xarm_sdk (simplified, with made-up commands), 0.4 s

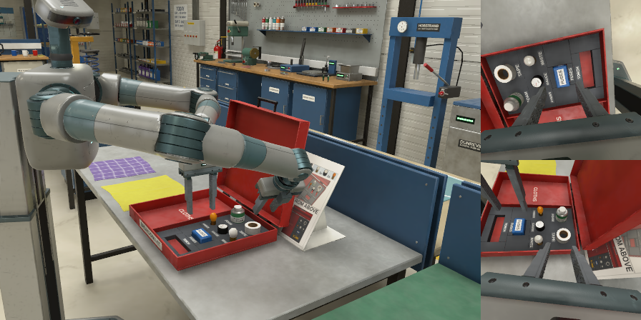R 653 -225 973, -15 64 -75, 97 23 0, 47. L 465 -138 946, 1 -1 -100, -94 -34 0, 67. Base. Camera 377 -1386 1513, 16 94 -31, 99 -16 2
right.set_servo_cartesian([652.6, -225.0, 973.0, -179.9, -41.1, 103.1])
right.set_gripper_position(310)
left.set_servo_cartesian([464.6, -137.9, 946.1, -179.8, -0.6, -69.9])
left.set_gripper_position(446)
base.move(0.0, 0.0, 0.0)

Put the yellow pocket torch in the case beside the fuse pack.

right.set_servo_cartesian([653.0, -223.9, 973.0, -179.8, -41.0, 103.1])
left.set_servo_cartesian([469.4, -17.8, 967.4, -181.2, -8.4, -99.8])
left.set_gripper_position(678)
